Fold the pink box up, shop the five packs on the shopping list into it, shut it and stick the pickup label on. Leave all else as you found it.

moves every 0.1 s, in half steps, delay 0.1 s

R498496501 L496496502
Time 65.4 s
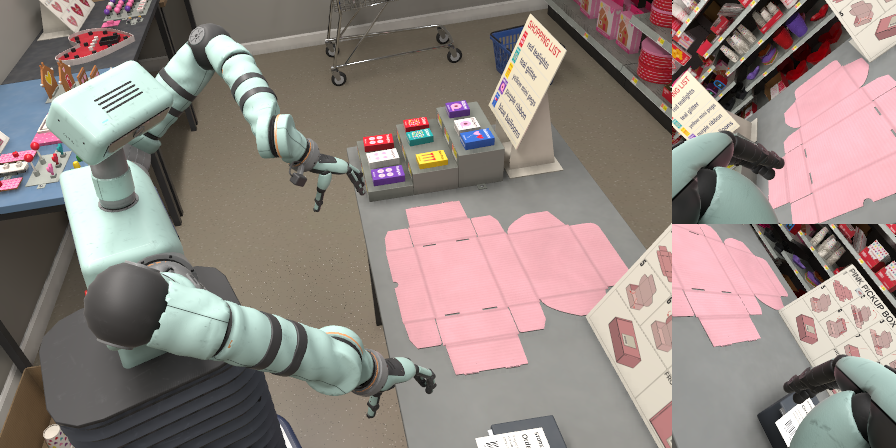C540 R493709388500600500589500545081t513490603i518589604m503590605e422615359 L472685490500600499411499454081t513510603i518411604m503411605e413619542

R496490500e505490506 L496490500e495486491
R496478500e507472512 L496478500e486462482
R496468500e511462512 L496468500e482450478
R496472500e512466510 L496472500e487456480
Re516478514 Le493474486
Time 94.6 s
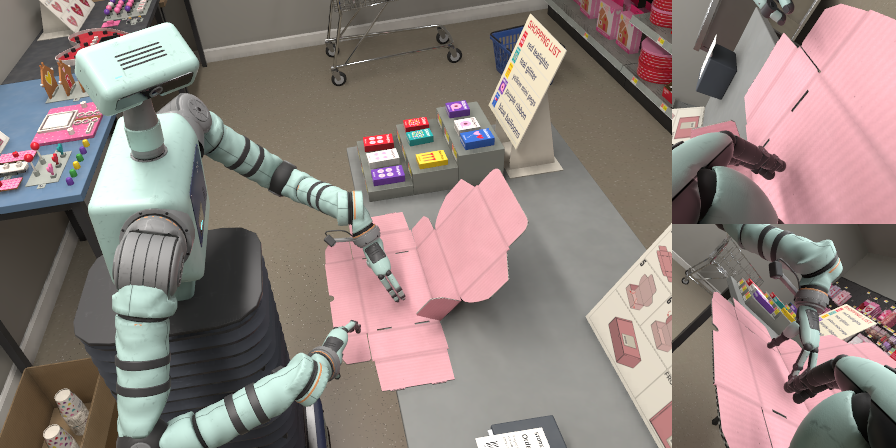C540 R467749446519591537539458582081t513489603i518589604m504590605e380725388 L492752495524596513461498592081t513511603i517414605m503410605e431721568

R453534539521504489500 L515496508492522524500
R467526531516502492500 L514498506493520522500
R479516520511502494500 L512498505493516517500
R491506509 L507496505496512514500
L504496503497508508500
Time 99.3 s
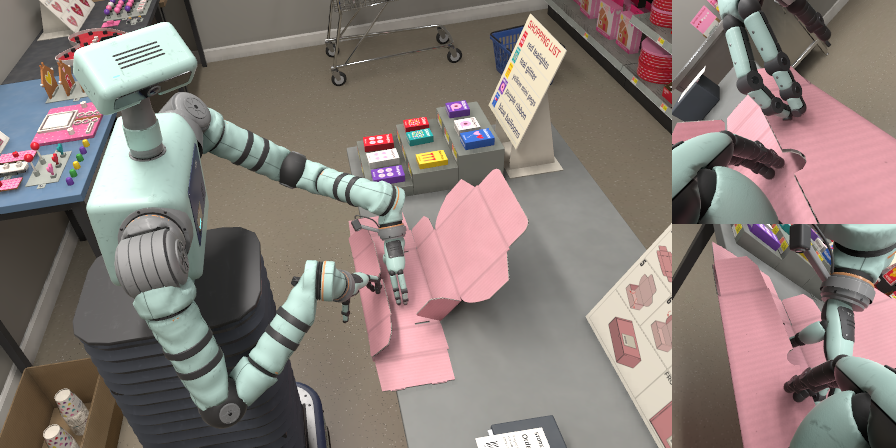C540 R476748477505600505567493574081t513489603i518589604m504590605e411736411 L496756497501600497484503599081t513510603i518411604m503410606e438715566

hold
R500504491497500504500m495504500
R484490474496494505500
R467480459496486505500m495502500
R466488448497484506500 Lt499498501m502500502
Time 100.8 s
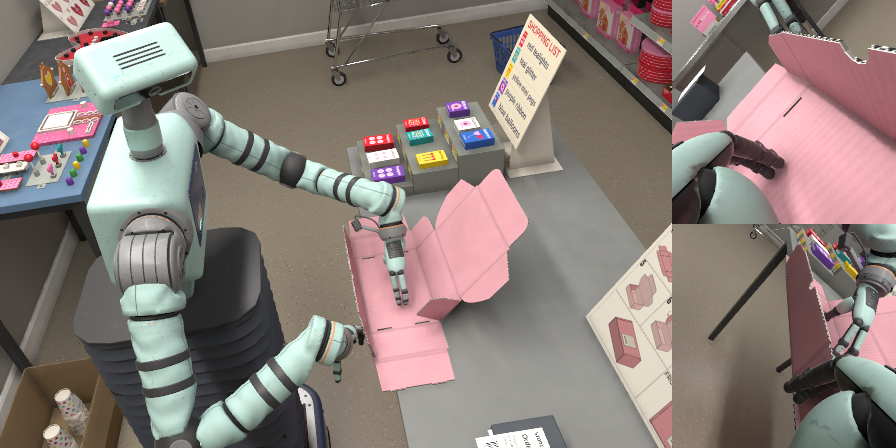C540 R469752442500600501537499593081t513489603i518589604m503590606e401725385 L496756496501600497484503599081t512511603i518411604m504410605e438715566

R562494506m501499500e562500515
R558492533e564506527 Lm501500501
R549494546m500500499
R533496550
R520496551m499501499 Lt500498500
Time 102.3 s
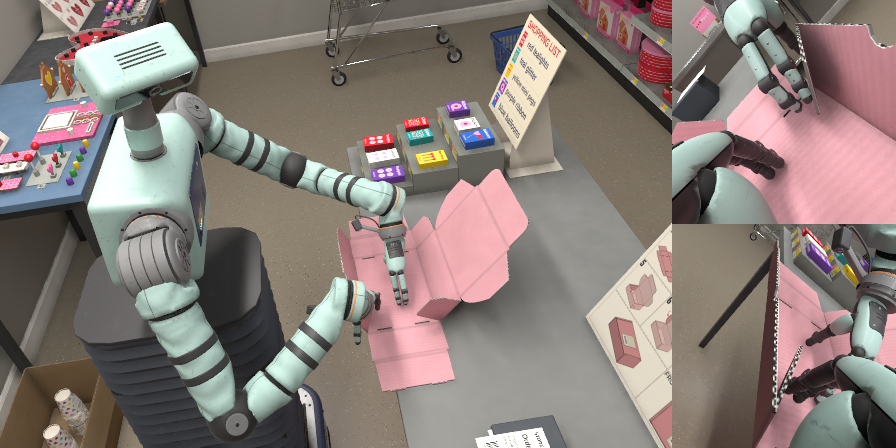C540 R478752467500600500537500593081t513489603i518588605m504590605e419730400 L496756496501600497484503599081t513509604i518411604m504410606e438715566

R523494479
R542488455 L497512499
R539490432 L497494499t501498500
R526490421500498500500i500501500e500478462 L498474505506500503500
R517468434500492500500i500499500e511472465 L497464533504496503500t500501500
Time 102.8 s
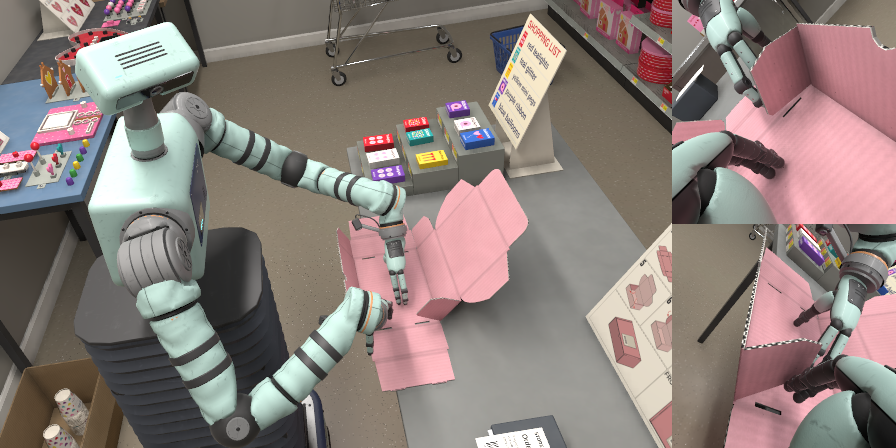C540 R484750458500600501536500593081t513489603i518590604m504590605e421727395 L496756497500600498485502599081t513507604i518411604m504409606e439715566

R514442463500482500500e535462468 L493468569503492501500t499503500m499500499
R522434500497474499500e565458486 L491480595500488500500t499504500
R532438531497468499500e584458510 L493492607500486500500m499500499
R538446555498464501500e591462531 L495498611500486500500
R540456567498466501500e590466550 L496498608500486500500
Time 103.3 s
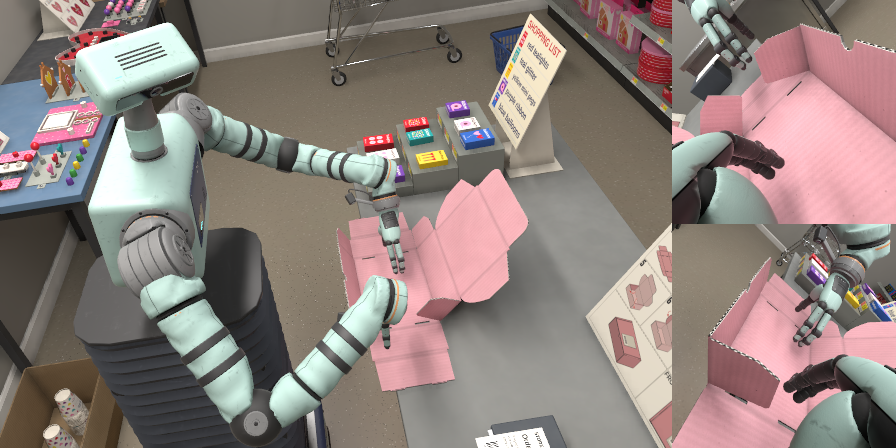C540 R492736453500600500514500599081t513489603i518589604m504590605e433717390 L495750518500600500475500597081t513510603i518411604m503410605e433713581

R532464578500468500500e580472562 L493498607501486502500
R522470588500474500500e569478570 L492496606501486502500
R507486598500486500500 L492496606500486500500
R494504600 L493496607500486500500
R489534583501500497500 L500496604500488500500
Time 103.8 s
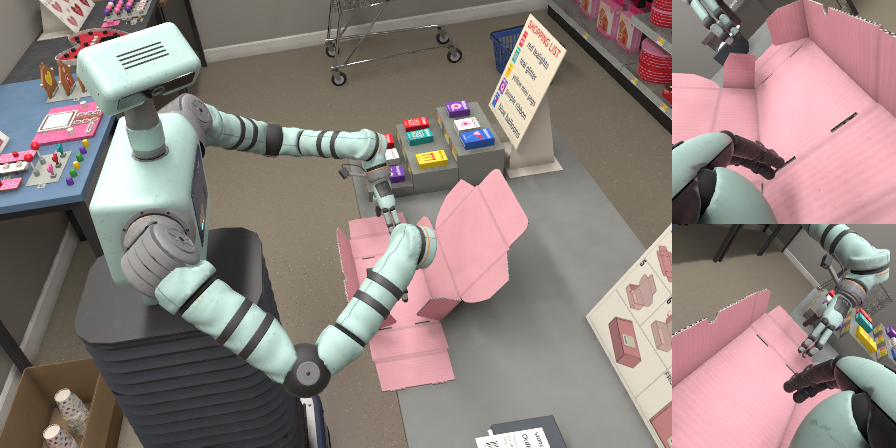C540 R499730477498600499492501600081t513489603i518589604m504590605e453710406 L494749548500600499462501592081t513511603i518411604m503410605e421710597

R490564562 L516498595500488500500
R493582538e471544547 L552500565501492502500
R494590519 L587502531
R497580506 L602504505
R498560501 L596504485
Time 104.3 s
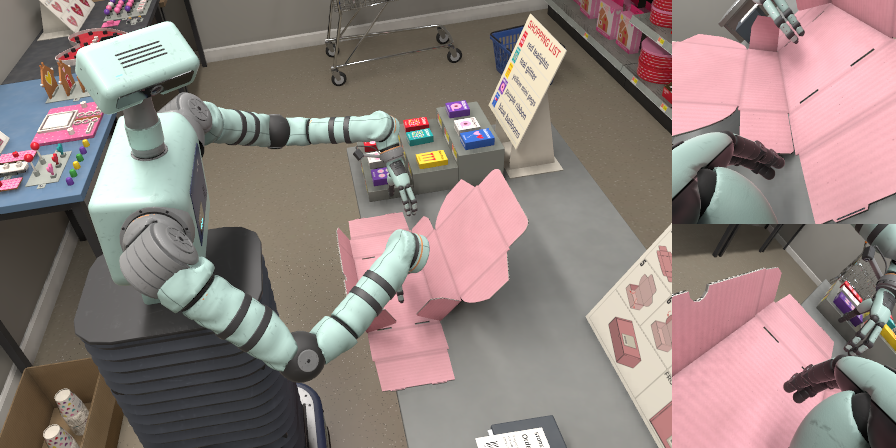C540 R497749490499600499491501600081t513489603i518589604m504590605e450718420 L507750567499600498455501589081t513511603i518411604m503410605e425705599

R497542499 L561504457
R496530500 L525502435
R495516498 L506500452
R496514497 L501498481
Rm501500502
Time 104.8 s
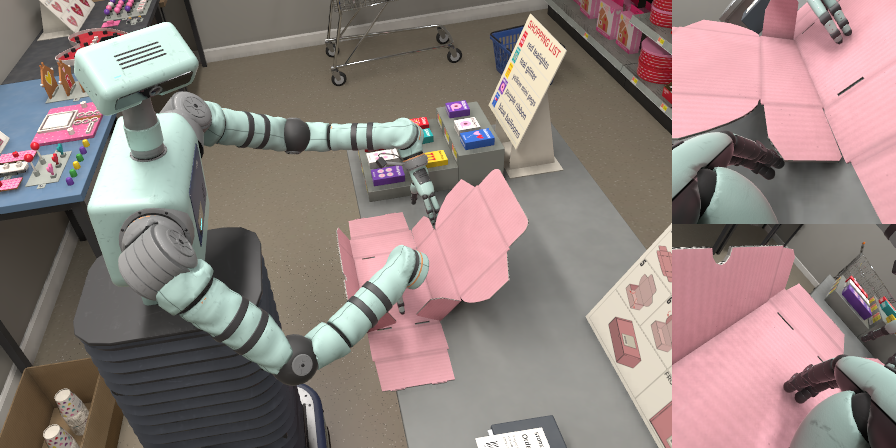C540 R497757490500600501492499600081t512489603i518589604m502590604e446722422 L519751557499600499455500589081t513511603i518411604m503410605e439702586

Rm501499502
hold
Rm501500502
Rm501500503 L500498500
hold
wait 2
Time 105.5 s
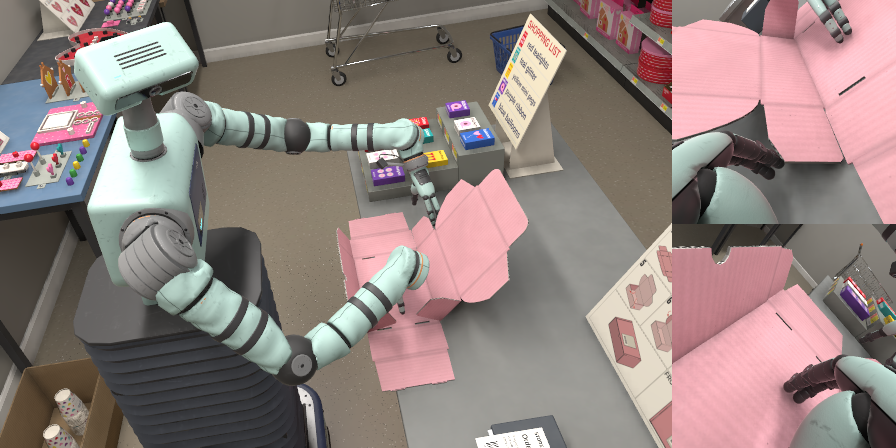C540 R497756490500600502492498600081t513489603i518589604m503590605e446722422 L519752557500600499455500589081t513511603i518411604m503410605e440702585

Rt501501500
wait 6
Rt500501500
hold
hold
hold
Rt500501500
Rt500502500
Rt500503500
Rt500503501m500499502
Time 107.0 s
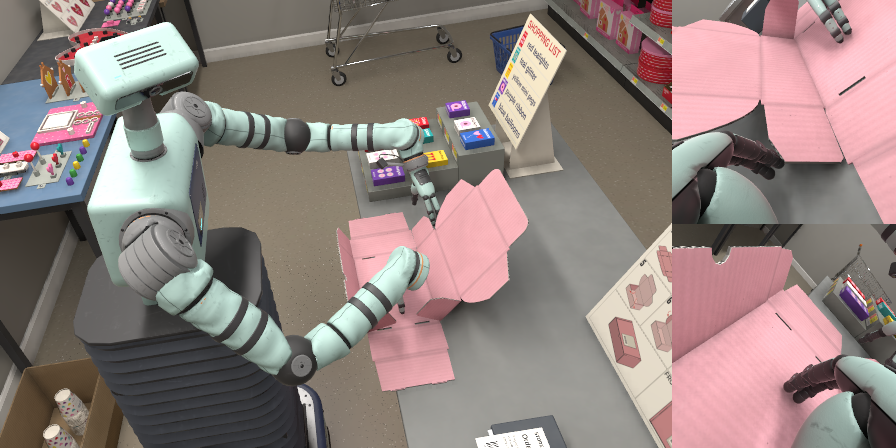C540 R497756490500600503492498600081t513492603i518589604m503590605e446722422 L519752557500600499455500589081t513511603i518411604m503410605e440702585

Rt500503501
Rt500503501
hold
Rm500500501
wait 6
Rt501502500
hold
hold
hold
hold
Rm501499500
hold
hold
L491502500
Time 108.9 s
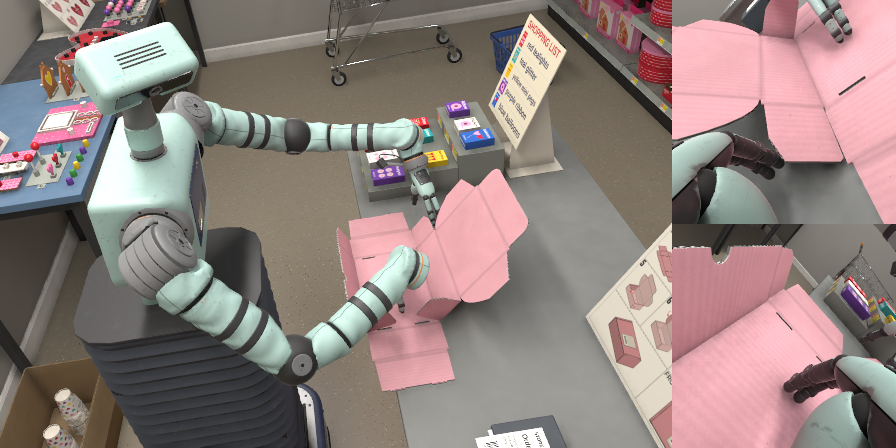C540 R497756491500600502492499600081t513493603i518589604m503590604e446722422 L519752557500600499455500589081t513511603i518411604m503410605e440702585

R496514497m501499502 L475508500
L466510500
L463512499500498500500
Rm500499502 L456504498
L443490494
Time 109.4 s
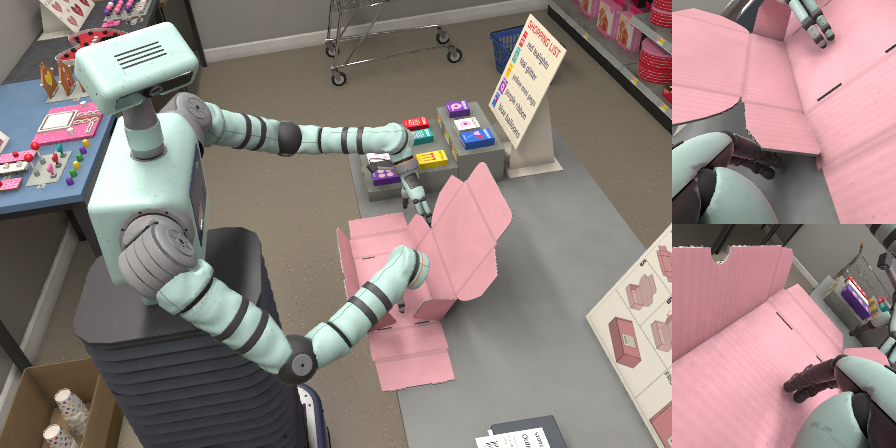C540 R497756490500600502492498600081t513493603i518589604m504590604e446722422 L513754557500600499454500589081t513511603i517411604m503410605e433706590

Rm500499502 L437476479500502500500
L442466458
L454468443
Rm501499502 L471476432
L487486432
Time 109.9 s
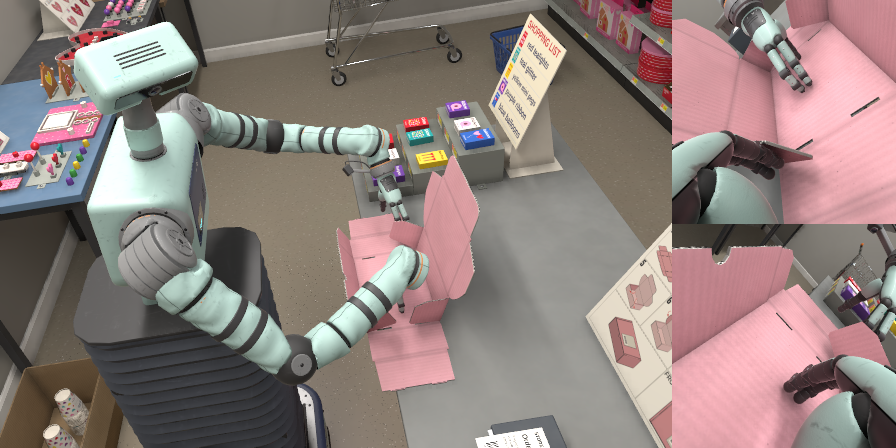C540 R497756490500600502492498600081t513493603i518589604m503590605e446722422 L497748547501600500455500589081t513511603i518411604m503410605e423708598

L501494441i500500499
Rm501499502 L510500447i500500501
L518506457i500499500
L520508465
L519510472
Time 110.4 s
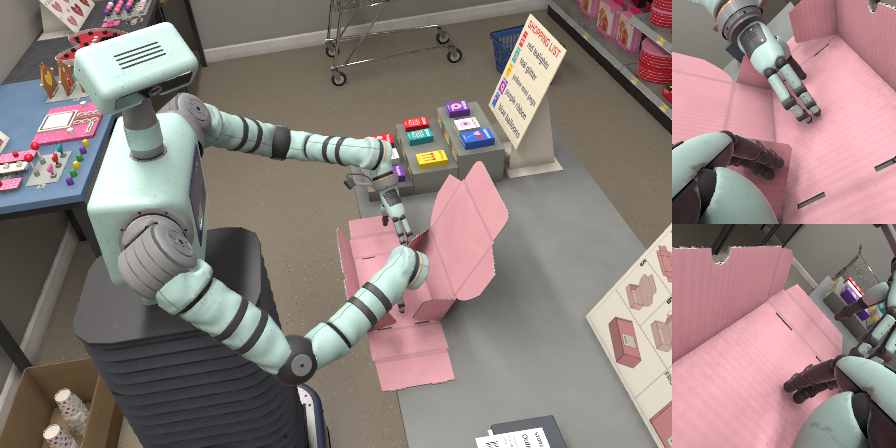C540 R497756490500600502492498600081t513493603i518589604m503590605e446722422 L499748532500600500455500589081t513511603i518411604m503411605e428710591

Rm501499502 L521510480
L519510485m501498499
L513506491
hold
L487488514
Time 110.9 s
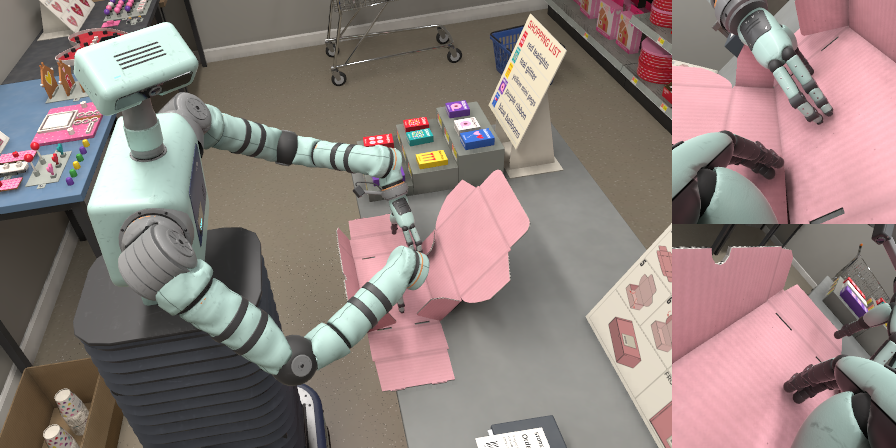C540 R497756490500600502492498600081t513493603i518589604m503590605e446722422 L504750527500600500455500589081t513511603i518411604m504411605e433710585

Rm501499502 L467472536e470500538
L463472567m499499500
L471484595
Rt500501500 L464496591500498500500m499500501
L447504566500494500500
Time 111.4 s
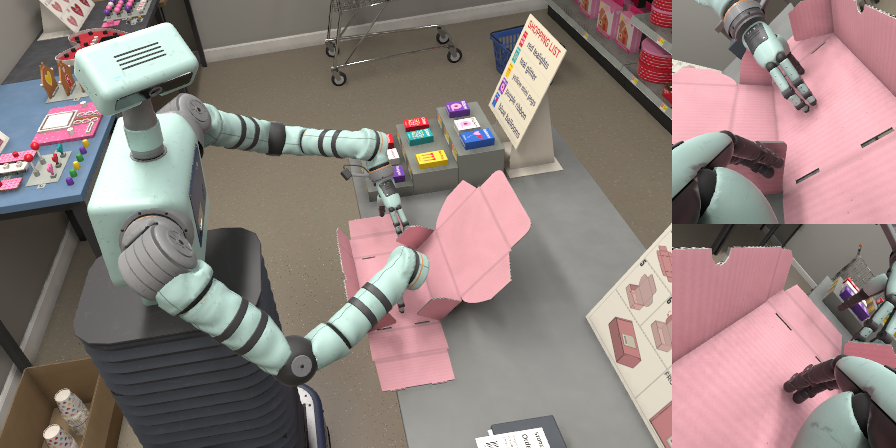C540 R497756490500600502492498600081t513494603i518589604m504590606e446722422 L496746543501600499455501589081t513511603i518411604m504409605e425709596

L431508550501490502500m500501500
L423508547501488502500m500501500
Rm501499501 L419510547501488502500e411498540
L418510546499488503500
L415510536498492501500
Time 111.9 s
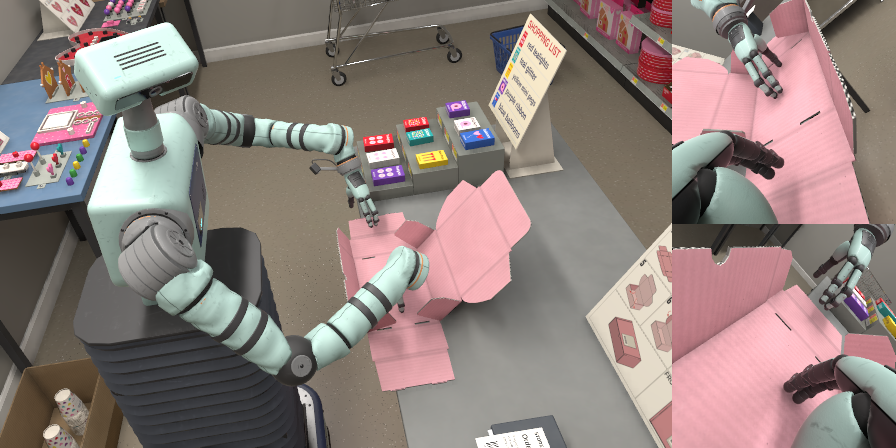C540 R497756490500600503492497600081t513494603i518589604m503590606e446722422 L476748557501600500446501584081t513511603i518411604m503410605e403708609

Rm501500501 L410508518500496500500
L410508497501498502500
L417510476e435500501
Rm501500501 L444508455
L482508440
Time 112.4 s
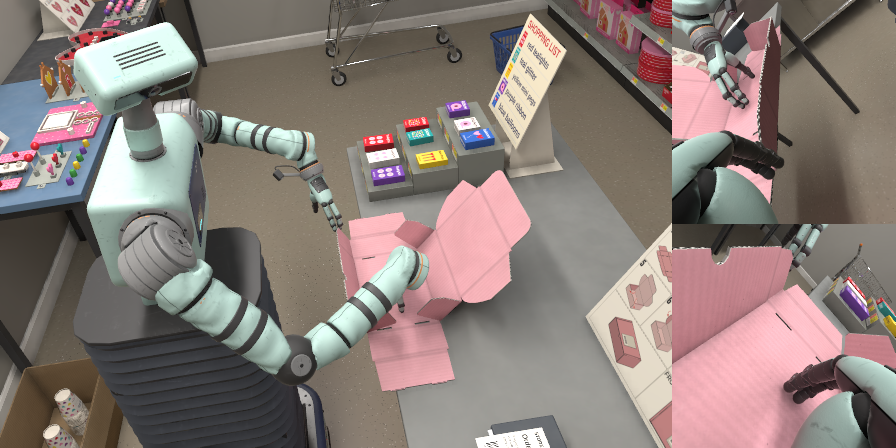C540 R497756490500600502492498600081t513494603i518589604m503590605e446722422 L453751557501600500443501582081t513511603i518411604m503410605e380705614

L519506450
L545502478
L561498495
L566496497
Rm501500501 L565494486e560516477
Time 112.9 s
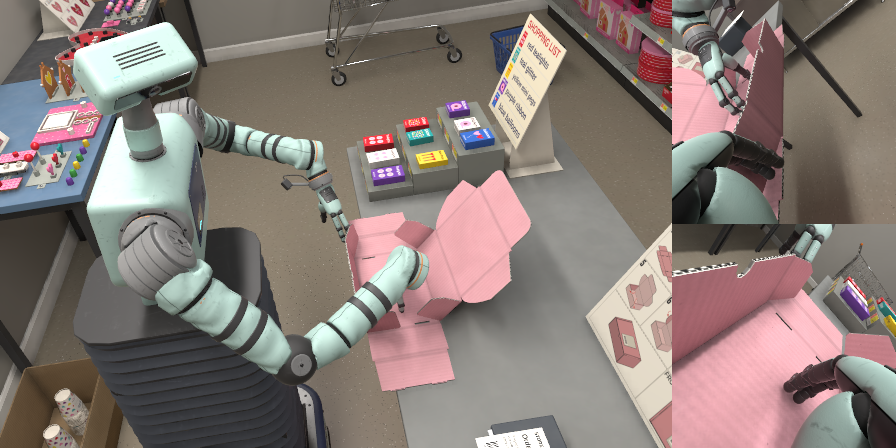C540 R497756490500600502492498600081t513494603i518589604m503590605e446722422 L462752549500600500443500582081t513511603i518411604m504410605e389711610

L559492471e558520469
L551494460
L538496455
L523496454
L512496453
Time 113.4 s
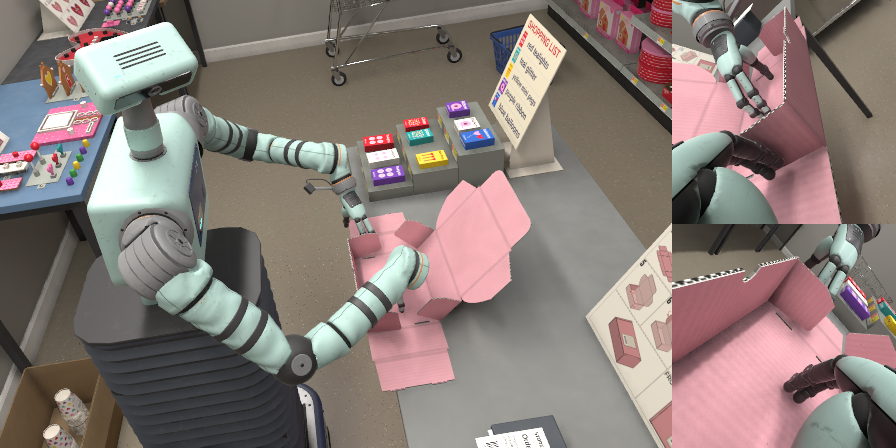C540 R497756491500600502492498600081t513494603i518589604m504590605e446722422 L476751539500600500443500582081t513511603i518411604m503411605e404715602

L503498453
L494498454
L487500459
L483500464
L481502472
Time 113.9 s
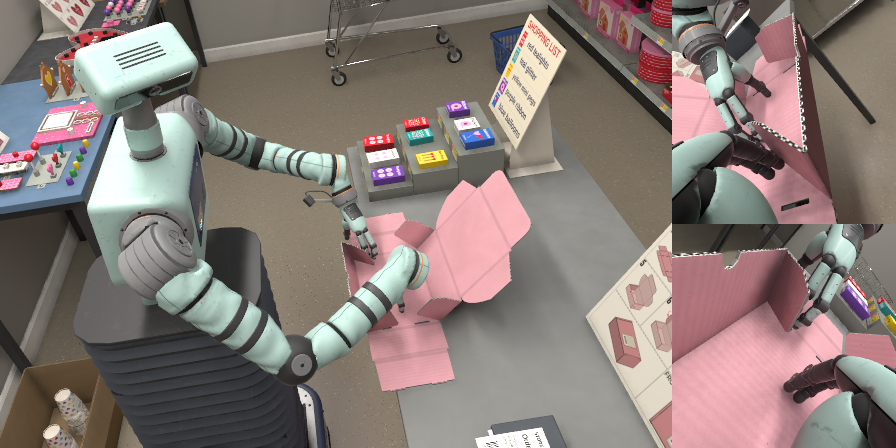C540 R497756490500600502492498600081t513494603i518589604m503590605e446722422 L475751527500600500443500582081t513511603i518412604m503410605e410718596

L479500477
L484500486i500498499
Rm501500502
L510496515
L530490543i501499499e506486515
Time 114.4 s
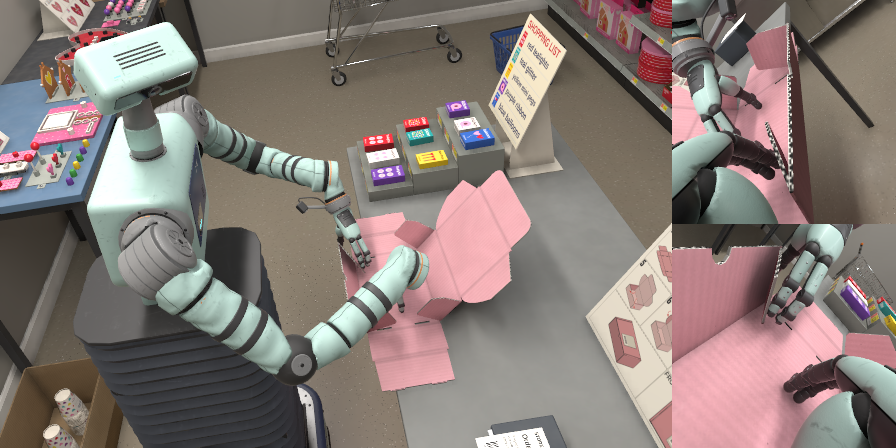C540 R497756490500600502492498600081t513494603i518589604m503590605e446722422 L472752523500600500443500582081t513511603i517410604m503410605e409720594

L528488566i501502500
L513492581i501502501
L492498574495496496500i500501501
L471504552489492492500i500500501
L455506539485488488500
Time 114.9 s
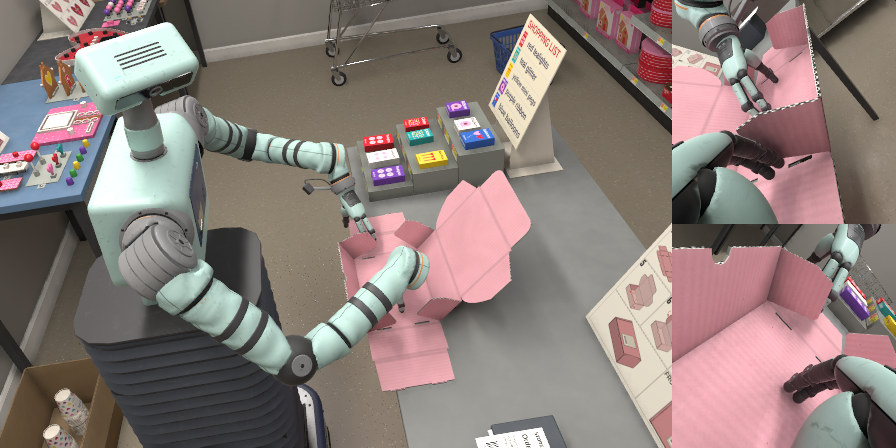C540 R497756490500600502492498600081t514494603i518589604m504590605e446722422 L474750541502600497441504581081t513511603i518411604m503410605e404715603

L447508541481486485500e385508513
L444510543480486483500
L446510540483486484500
L456508532486488487500
L468508526488492490500
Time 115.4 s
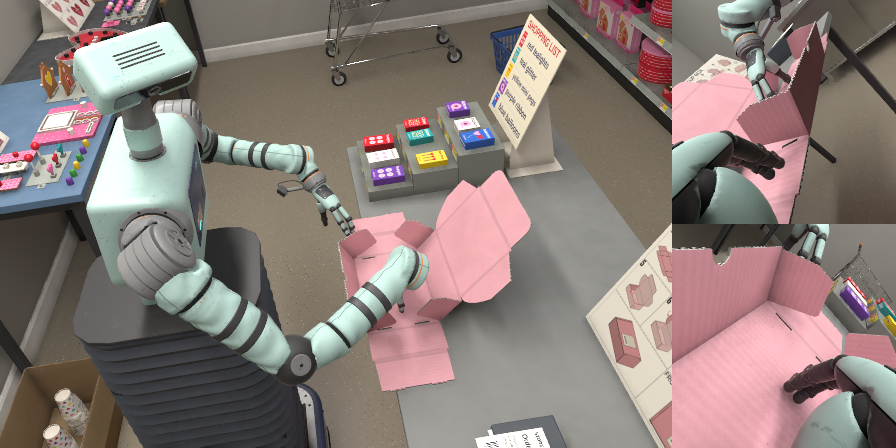C540 R497756490500600502492498600081t513494603i518589604m503590605e446722422 L460753551518597482434526571081t513511603i518411604m503410605e375715606

L481504515493496495500
Rm501500501
hold
hold
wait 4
Rt501501500
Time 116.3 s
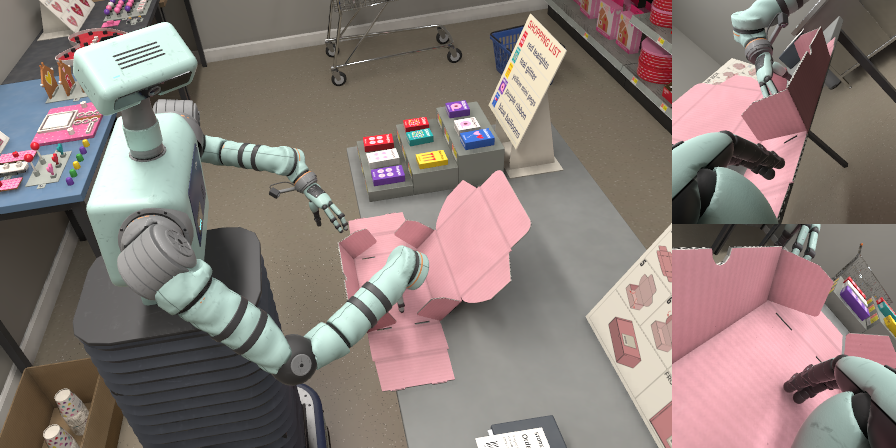C540 R497756490500600502492498600081t513494603i518589604m503590605e446722422 L457754554522595478433531568081t513511603i518411604m503410605e366714605

hold
hold
Rt501501501
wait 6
Rm502500501
hold
hold
hold
Rm501500501
hold
hold
hold
hold
hold
Rm501500502
hold
hold
hold
hold
R496514497 L496510497491494491500t500490501i500505501m500505500
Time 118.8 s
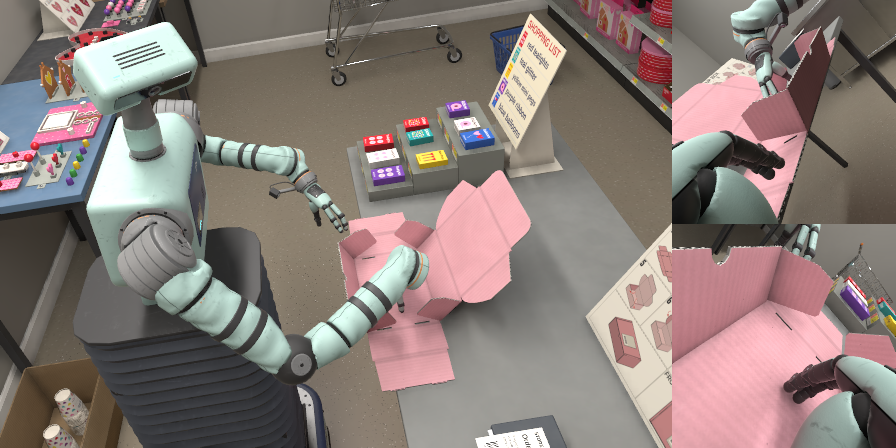C540 R497756491500600502492498600081t513494604i518589604m504590605e446722422 L457754554522595478433531568081t513511603i518411604m503410605e366714605

L492522493484488482500t500485501i500510501m500511500
L487526493482488478500t500485501i500513501m500512500e446530449
L488526495482488478500t500494500i500511500m500512500
L490528494483486480500t500496500i500504500m500505500
L490528494483486480500i500499500m500501500
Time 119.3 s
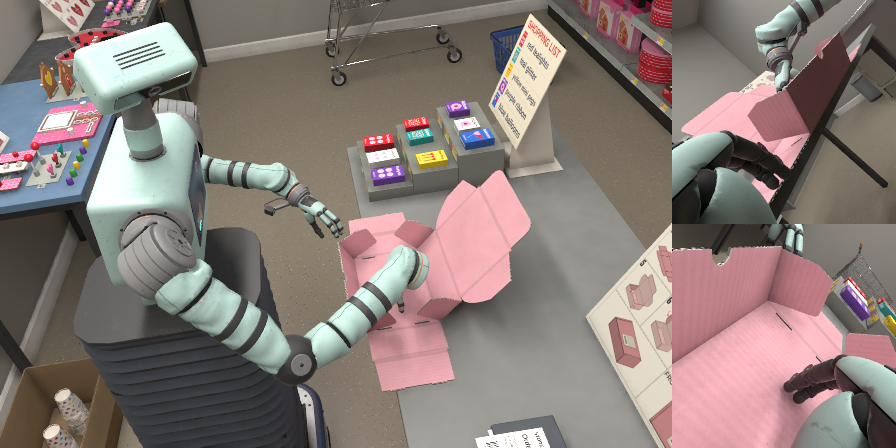C540 R497756490500600502492498600081t513494604i518589604m503590605e446722422 L455760552540586467434552554058t513496604i518426606m503424605e356719595

L490528494484486479500t500492500i500502500m500501500
L492528493484486479500t500499500i500501500m500502500
L502530490483488477500t500496500
Rt501500500 L511534487484488474500t500503500i500501500m500502500
Rm502500501 L517536484486488473500
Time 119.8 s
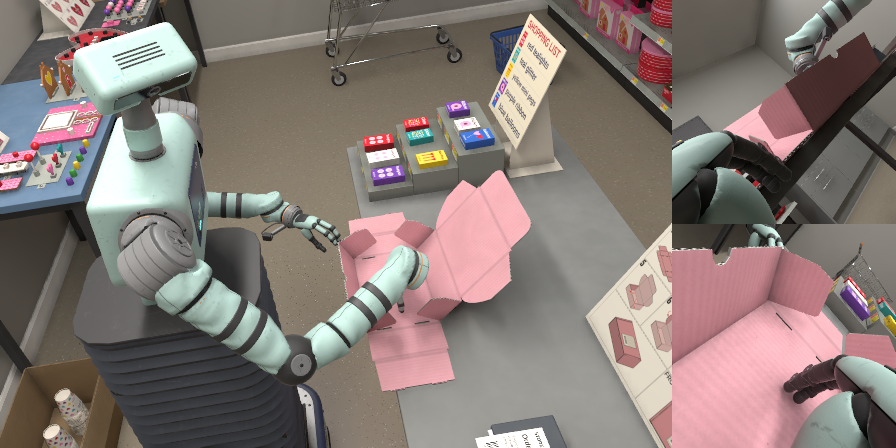C540 R497756490500600502492498600081t513494604i518589604m503590605e446722422 L455768550561569461441572536052t513491604i518427606m503427605e348729571

L517534484488490477500
L525520491493494486500
L533504498
R497512499 L537498501
L537498501
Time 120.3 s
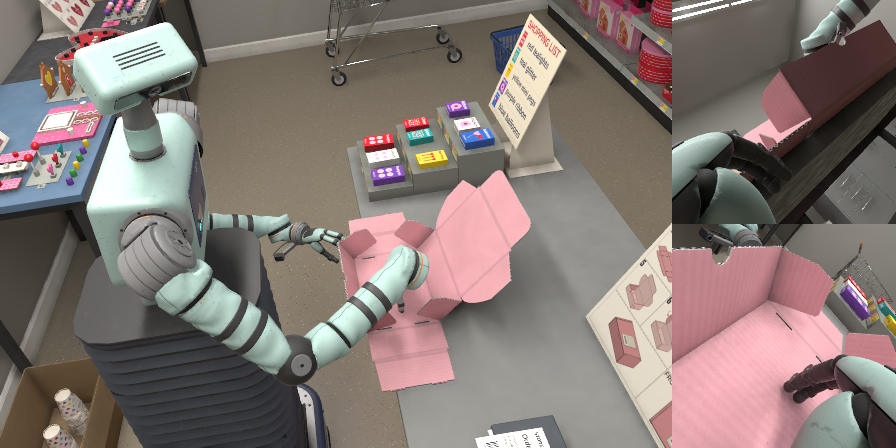C540 R497756490500600502492498600081t513494604i518589604m503590605e446722422 L462773548573556460451583527054t513494604i518427606m503427605e357736557

L537498501
L533494503
L521476505
L506458508501500502500
L498444510503502505500m500499500e474488541
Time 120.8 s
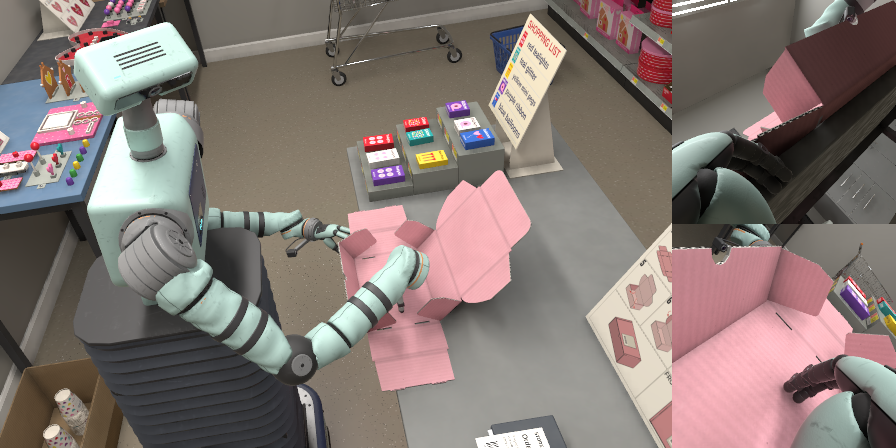C540 R497756490500600502492498600081t514494604i518589604m504590605e446722422 L470770548572557461450582527054t513494604i518427606m504428605e364738559

L497438506506504511500e475480563
Rm501499500 L501442502507508514500
Rt500500499 L503450501511512517500
L504456500512514519500m500498500
Rt500501500m501499501 L506456499511514517500
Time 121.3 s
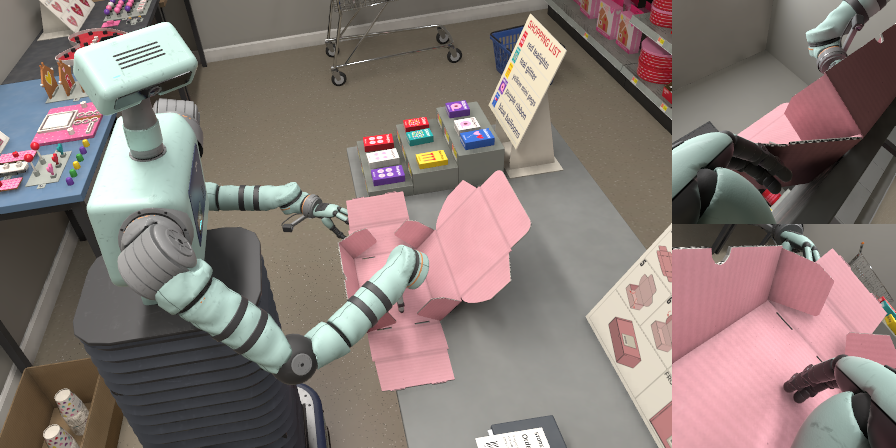C540 R497756491500600501492499600081t514494603i518589604m503590604e446722422 L470756549561569461442573537054t513494604i518428606m503428605e360732577

Rm501499502 L507460496510516515500
L510464493511520512500
Rt499501500 L511466492510522511500i500499499m500501500
L514468493510522511500
L514468493511522512500
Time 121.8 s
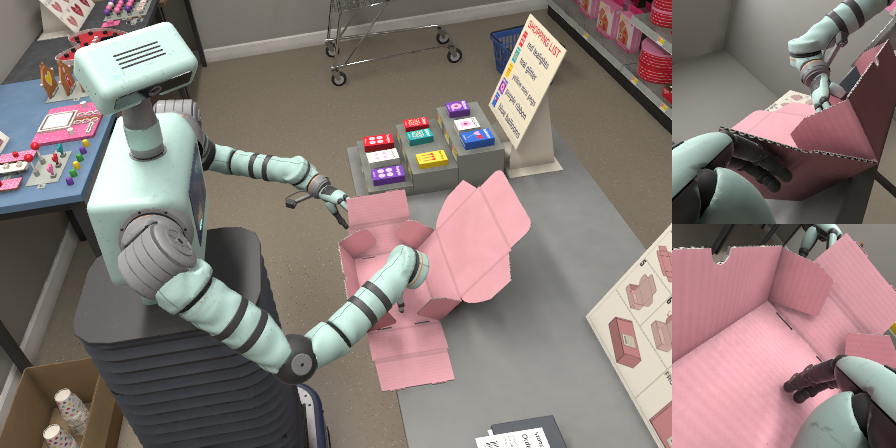C540 R497756491500600501492499600081t514494603i518589604m503590605e446722422 L472748548546579459441562552054t513494604i518428606m503427605e371719602

Rm501499502 L513468491511522512500i500498500
L514470488509522509500
L518472486508524507500
Rt500497501 L519474485511524508500
Rt500496501 L518474484511524508500
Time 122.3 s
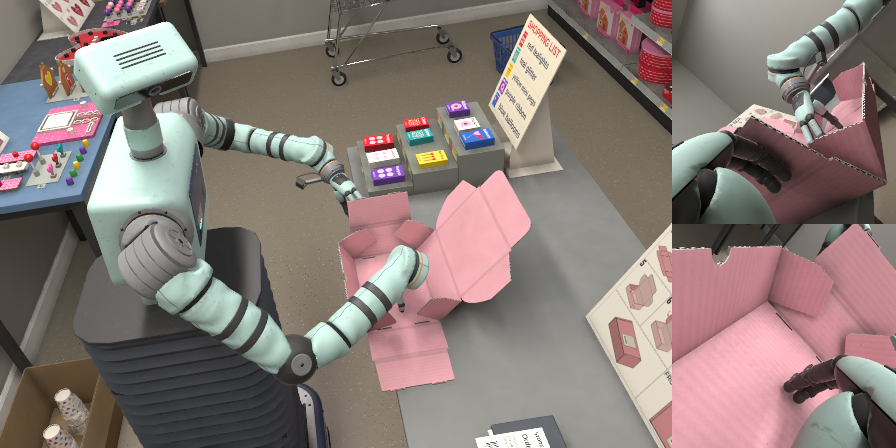C540 R497756491500600502492498600081t513494603i518589604m503590605e446722422 L476740545528587459450549571054t513494604i518428605m503427605e387709611

L518474484510524506500
Rt500497499m501500502 L519474481510524506500
L524476474510526506500i500498500
L529478464509528504500i500499500m500499500
L531480461508528503500
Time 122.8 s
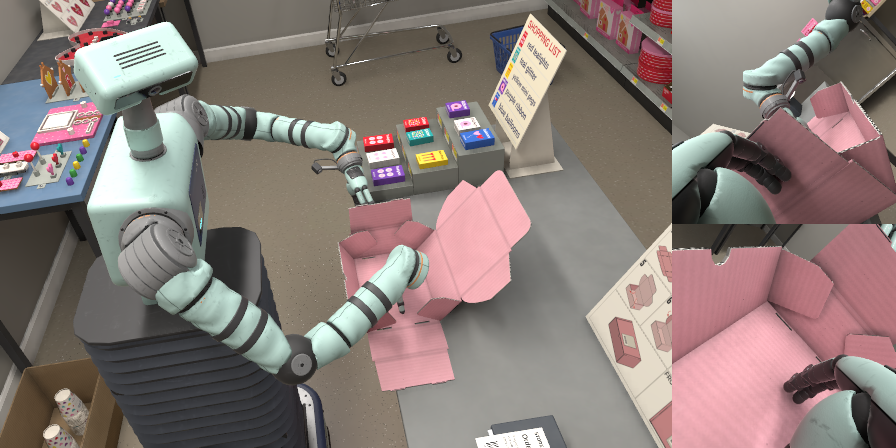C540 R497756491500600502492498600081t513489603i518589604m503589606e446722422 L482734540514592463467539586054t513494604i518427605m503428605e405703611

Rt500501500 L530484459508526503500i500501500
L527494456505526502500i500501500m500498500
Rm501500501 L522504457502524499500
L513504473500516500500
L504500491
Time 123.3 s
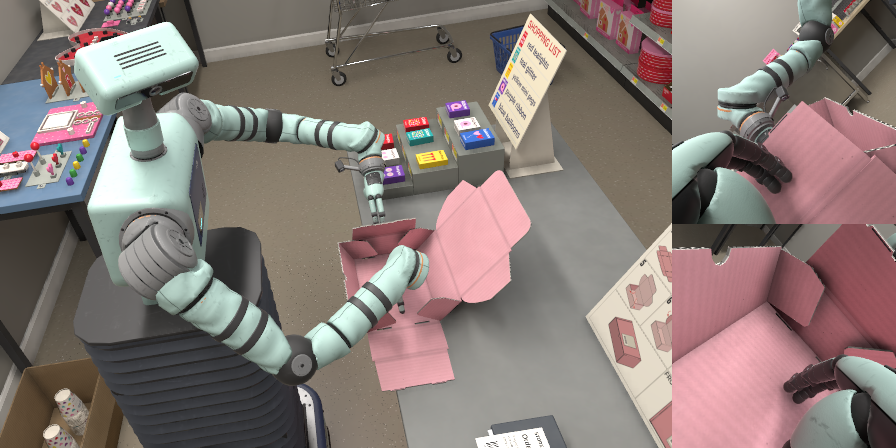C540 R497756490500600502492498600081t513489603i518589604m504590606e446722422 L489733529504594465488535593053t513494604i518429605m504428605e423702602

Li500498500
Lm500498500
hold
Rm501500500 Li500497500
L499498507502500499500t500504500i500493500m499494500
L497494529504500500500t500510500i499487500m499487500
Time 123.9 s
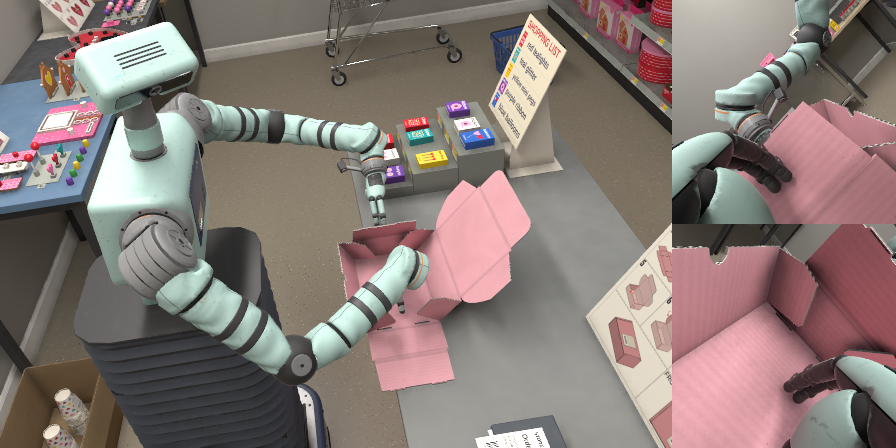C540 R497756490500600502492498600081t513490603i518589604m503590605e446722422 L489733528503594465489535593053t513494604i518428605m504427605e425702601

L493492551507500501500t500514499i499483498m499481498
L492490570507500501500t500513499i499484497m500484499
R497502499 L494480573512500501500i500487495m501492499
R498480501m501499502 L495466555522500502500i501498499m501497500
R498450501 L495454530529500503500i501503502m500501501
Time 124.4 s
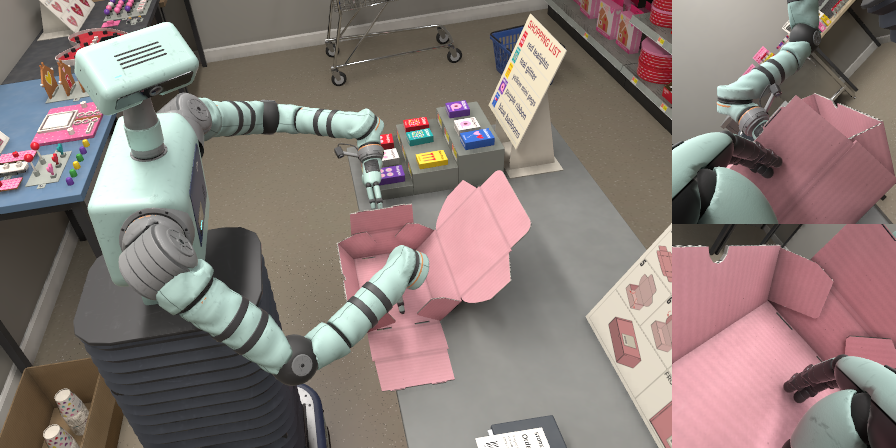C540 R497756490500600501492499600081t513490603i518589604m503590605e446722422 L488731543503596471489529595081t513510604i517407603m503408604e420697608

R498420496e527474490 L497450508530500505500m500502501
R497408490502502504500m499500499e529470487 L500454487527500504500m500502501
R501416484507508510500e525472482 L505468461519498501500m500502500
R504434482513514516500 L509484448512498501500
R504462482517518520500 L510494445
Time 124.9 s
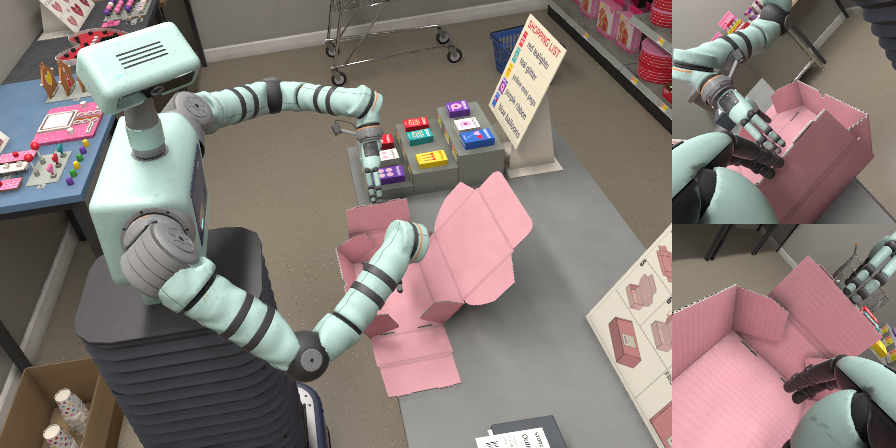C540 R497737489497600502495498600081t513490603i518589604m504589606e452716418 L488720544500600495488505599081t513510603i518410604m504410606e427684609

R505482479520520521500 L510498445
R505490479521522523500 L509500448502498499500m500499500
R503490480519522524500 L509500448
R503490480518520522500 L507500449m500499500
R503488480520520521500 L507500449502498499500i499501501m500499500
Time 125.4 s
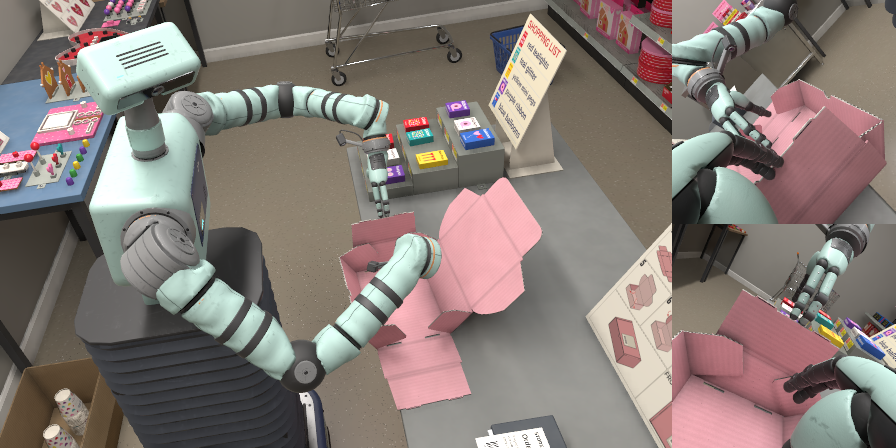C540 R498731485479595521516482597081t513490603i518589604m503590605e450716413 L491720530500600498487502599081t513510603i518410604m504411605e436685602

R503490480520522521500 L509498448
R503490480520522521500 L509500448
R501490481521520523500 L509506448502498499500
R501490481519520524500 L508520451m500499500
R501490481518522522500 L505542459m500499500
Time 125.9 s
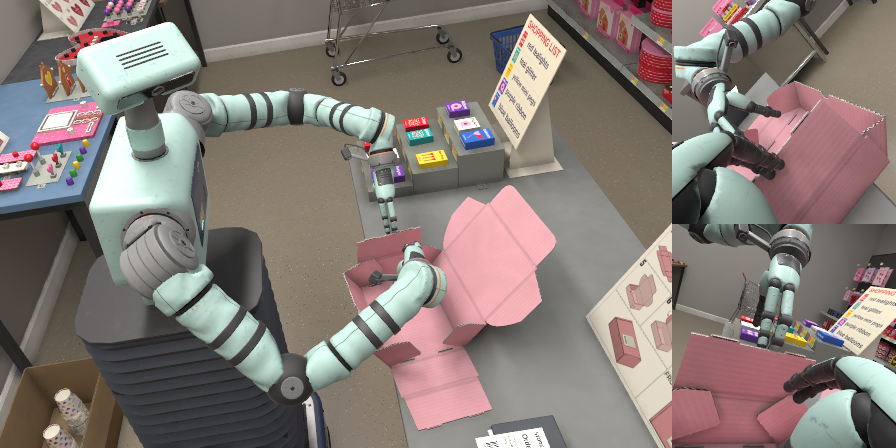C540 R499728480466583544540470587081t513490603i518589604m503590605e444720409 L494721516500600500485500599081t513510603i517412605m504411605e444686592

R501490481520522521500 L502566470500500500500
R502490483520520521500e476518501 L500578478
R502490483520520521500 L500582482
R501492484518520522500 L499584485
R501494486517520520500 L500578487
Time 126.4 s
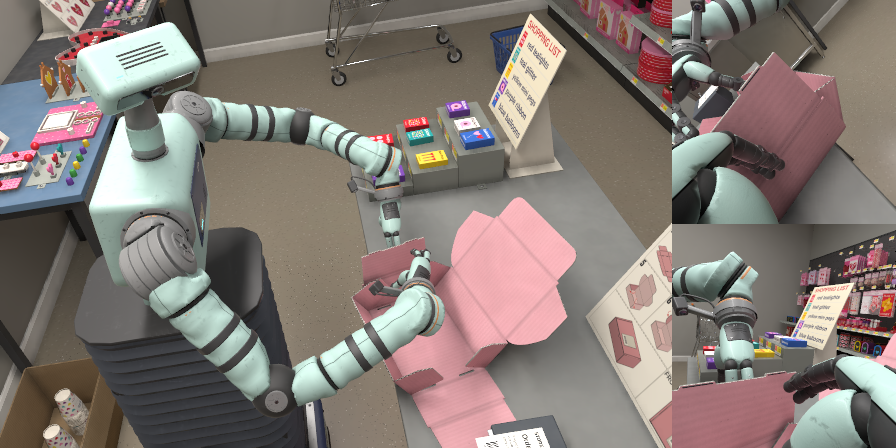C540 R500726476462565565563466570081t513490603i518589604m503590605e437724407 L495739507499600500485500599081t513510603i517412605m504410606e445696584

R503498489516516517500 L499564489m500500499
R505504493512514514500 L497550495
R506506495511512512500 L497538499
R507506496511512512500 L498524501
R507506496511512512500 L498510501
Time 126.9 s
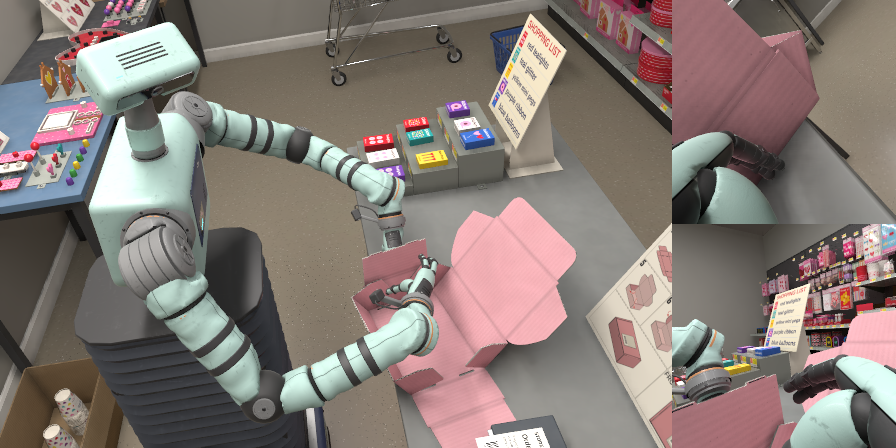C540 R502726473463549579577469555081t513490603i518589604m503590605e432727407 L496757505499600500485500599081t513510603i517412605m504411605e442705578

R508508494511514512500 Lm499499501
R508508494512514514500
R508508494514512513500
R511506494513512511500 Lm499500502
R509506495511512512500
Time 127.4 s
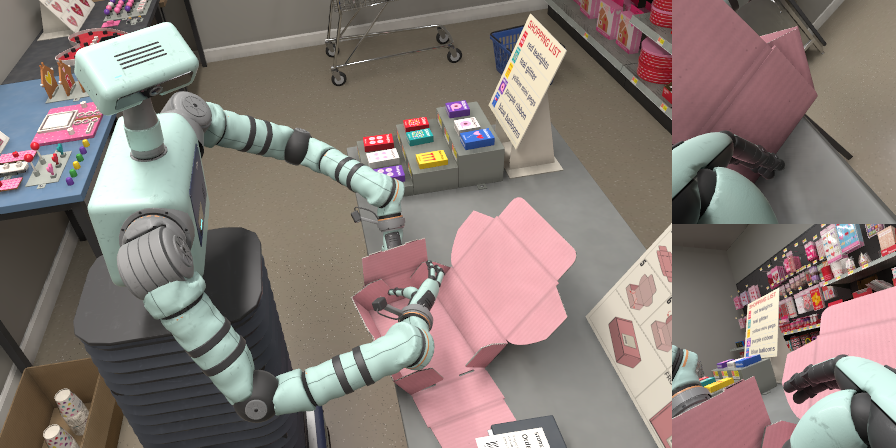C540 R504728472468537587586474543081t513490603i518589604m503590605e428730409 L496757505500600498485502599081t512510603i517412605m504410604e441705578

R506506495511512512500
R508508494511514512500 Lt501501500m499499501
R508506494512514514500
R508506494512512514500
R508508494511512512500
